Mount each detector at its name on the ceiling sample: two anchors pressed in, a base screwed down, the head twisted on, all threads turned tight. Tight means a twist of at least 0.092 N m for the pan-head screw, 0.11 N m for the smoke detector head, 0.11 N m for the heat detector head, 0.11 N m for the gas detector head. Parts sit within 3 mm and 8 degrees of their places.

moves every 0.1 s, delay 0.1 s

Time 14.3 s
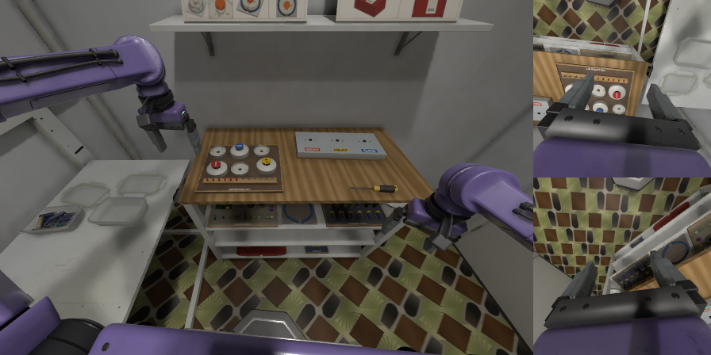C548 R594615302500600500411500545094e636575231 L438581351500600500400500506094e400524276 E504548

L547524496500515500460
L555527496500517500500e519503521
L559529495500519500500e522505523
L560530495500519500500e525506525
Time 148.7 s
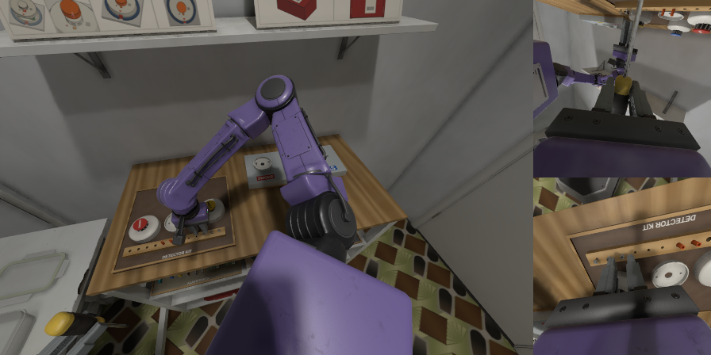C549 R444644316500600500403500477020e507549355 L416611255545506589411500545029e415579131 E438549

R500513500
R501516500
R500514500
R500510501
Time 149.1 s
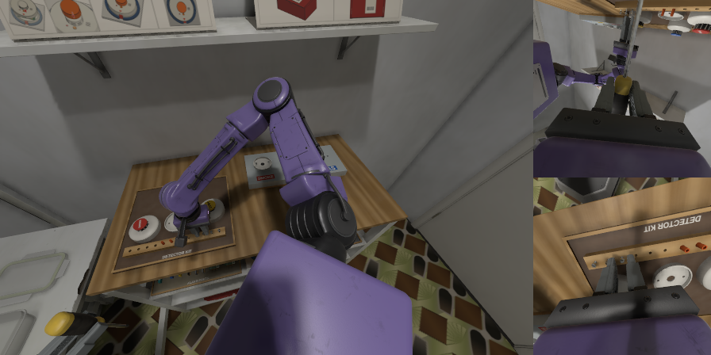C549 R444648316500600500403500476020e505550355 L416611255545506589411500545029e415579130 E438549

hold
R500503500
hold
hold
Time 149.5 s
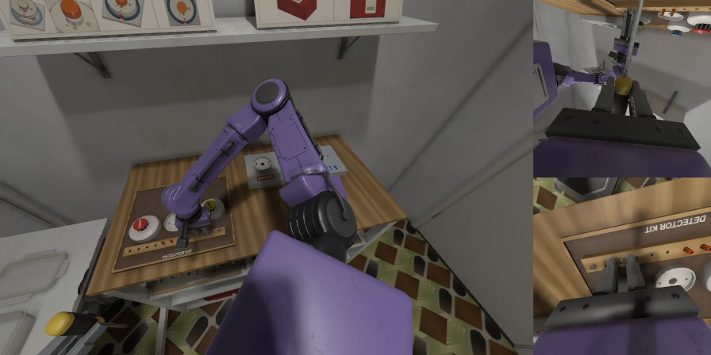C549 R444650316500600500403500476020e504551355 L416611255545506589411500545029e415579131 E438549

R500500500500499500480
hold
hold
hold
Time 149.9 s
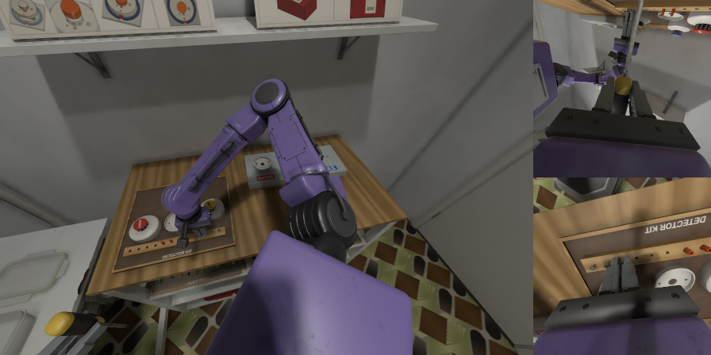C549 R444650316500600500403500476008e504551355 L416611255545506589411500545029e415579131 E438549

hold
hold
R500482500e508497501
R502464501
R509449509
